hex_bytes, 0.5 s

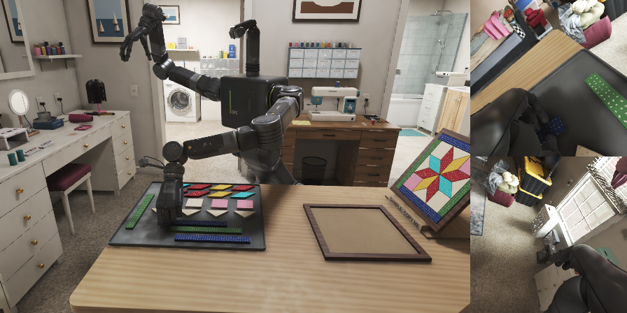R -437 41 1368, 0 100 0, -67 0 -74, 96, tips 15 -12 123, 21 106 124, 4 106 125, -13 107 122, -28 104 102. L -207 510 762, 0 100 0, 3 0 100, 10, tips 17 -29 106, 18 -63 107, 6 -43 72, -10 -40 64, -21 -39 58. Base. Camera 514, 0 35 94, 100 -1 0

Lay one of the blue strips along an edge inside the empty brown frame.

8008008008008008000008008008008008008008008008008008008008008008007F8884805800800800ECB8018058107FE7D98128017FF7EC8028017F07FA8027FB800800800
